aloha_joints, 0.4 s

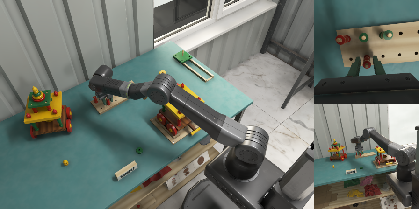R joints -24 77 23 -3 75 28, 801 242 44, 10 -1 -99, -7 -100 0, 32. Torso joints 446. Base. Camera -104 663 1131, 49 -43 -76, -66 -75 0
[-0.413, 1.335, 0.405, -0.048, 1.311, 0.489, 0.29, 0.446, 0.000, 0.000, 0.000]

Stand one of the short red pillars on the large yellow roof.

[-0.413, 1.335, 0.406, -0.049, 1.311, 0.489, 0.09, 0.446, 0.000, 0.000, 0.000]
